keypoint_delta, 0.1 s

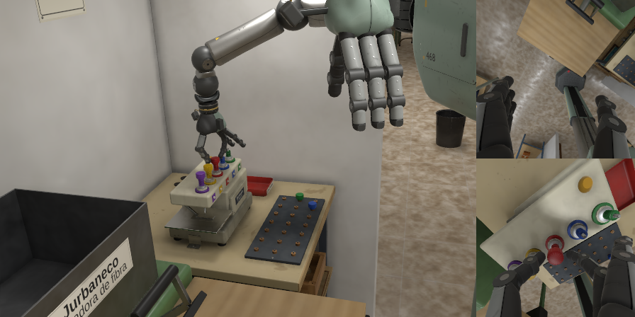R -114 566 1435, 2 100 2, 75 -3 66, 33, tips 0 -26 145, 23 96 135, 0 25 146, -23 102 129. L 139 179 624, 0 100 0, -16 0 99, 126, tips 0 76 145, 23 -74 147, 0 -74 147, -23 -74 147. Base. Camera 803, -3 37 93, 100 7 0

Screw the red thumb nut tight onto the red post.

R501500498520501496474501509t500505500i500507494m500496500r500500500 L500500500500500500500500500 B500500500
